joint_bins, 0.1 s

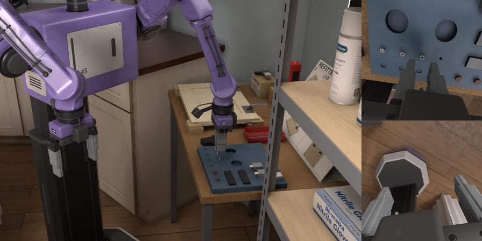R joints 166 28 5 140 118 44 -149, 340 -250 981, 0 0 -100, -1 -100 0, 94. L joints 132 -13 -7 117 50 -24 19, 419 250 852, -1 0 -100, 77 -64 0, 21. Torso joints 785. Base. Camera 1145 -757 1548, -60 67 -44, 74 67 1

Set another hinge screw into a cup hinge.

128 128 128 128 128 128 128 255 122 131 129 125 128 134 125 57 128 128 128 128
